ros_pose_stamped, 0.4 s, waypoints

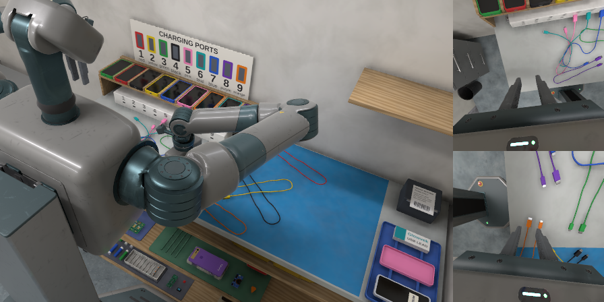R 401 -40 924, -1 -1 -100, 99 -14 -1, 40. L 503 491 1097, 0 0 -100, -1 -100 0, 40. Base. Camera -280 -501 1839, 66 31 -68, 47 -88 6
right_pose: {position: {x: 0.4013, y: -0.0397, z: 0.9240}, orientation: {x: 0.756, y: 0.654, z: -0.006, w: 0.001}}
right_gripper: {position: 0.0399}
left_pose: {position: {x: 0.5026, y: 0.4905, z: 1.0968}, orientation: {x: -1.000, y: 0.003, z: 0.002, w: 0.001}}
left_gripper: {position: 0.0398}
base: {forward: 0.0000, left: 0.0000, turn_left: 0.000}

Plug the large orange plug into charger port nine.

right_pose: {position: {x: 0.4009, y: -0.0382, z: 0.9070}, orientation: {x: 0.755, y: 0.656, z: -0.003, w: 0.000}}
left_pose: {position: {x: 0.5023, y: 0.4901, z: 1.0973}, orientation: {x: -1.000, y: 0.003, z: 0.003, w: 0.002}}
